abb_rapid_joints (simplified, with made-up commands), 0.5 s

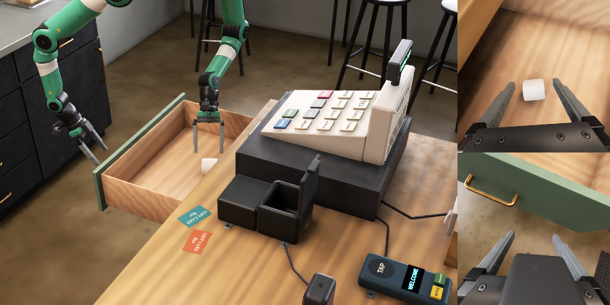R joints -40 -62 66 0 25 0, -115 -297 91, 37 31 -87, 65 -76 0, 80. L joints -70 -24 93 156 39 40, 140 -4 105, 41 -40 -82, -69 -72 0, 80. Torso joints 426. Base. Camera 1412 -1052 1270, -60 54 -58, 67 74 -1
T_ROB_R: MoveAbsJ [-40.1,-62.0,66.0,-0.1,25.1,-0.1], v10, fine, tool0;
T_ROB_R: g_MoveTo 80.0;
T_ROB_L: MoveAbsJ [-69.7,-24.0,92.7,156.4,38.9,40.3], v10, fine, tool0;
T_ROB_L: g_MoveTo 80.0;
Set_torso [425.6];
Set_base [0.0,0.0,0.0];

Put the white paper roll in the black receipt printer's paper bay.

T_ROB_R: MoveAbsJ [-40.2,-62.0,65.9,0.0,25.1,-0.1], v10, fine, tool0;
T_ROB_L: MoveAbsJ [-69.7,-19.0,74.1,145.9,27.1,53.0], v150, fine, tool0;
Set_base [0.1,0.0,0.0];
